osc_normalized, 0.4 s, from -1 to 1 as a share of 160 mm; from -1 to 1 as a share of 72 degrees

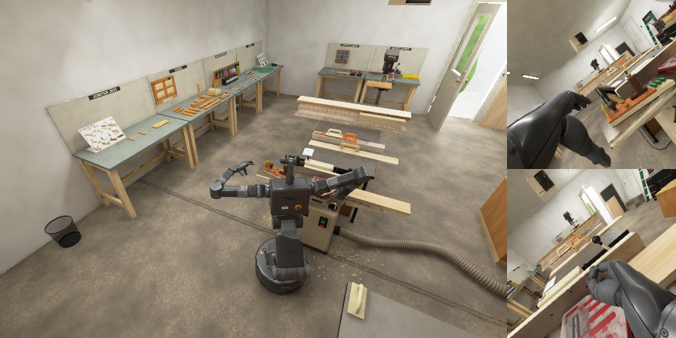R 289 -467 957, 90 35 -25, 37 -93 2, 0, tips 33 78 95, 28 106 124, 5 40 64, -10 38 59, -22 37 54. L 455 283 1010, 43 -46 -78, -54 57 -62, 96, tips 15 12 123, 21 -106 124, 4 -106 125, -12 -107 122, -28 -102 103. Base. Camera -1275 327 2289, 80 -4 -59, -5 -100 -1

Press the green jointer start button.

[-0.502, -0.164, -0.204, -0.038, 0.095, 0.035, 1.00, 0.000, 0.000, 0.000, 0.000, 0.000, 0.000, 0.000, 0.000, 0.000, 0.000, 0.000, 0.000, 0.000, 0.000, 0.000, -0.002, 0.000, 0.001, 0.000, 0.000, 0.000, -1.00, 0.000, 0.000, 0.000, 0.000, 0.000, 0.000, 0.000, 0.000, 0.000, 0.000, 0.000, 0.000, 0.000, 0.000, 0.000, 0.000, 0.000, 0.000]
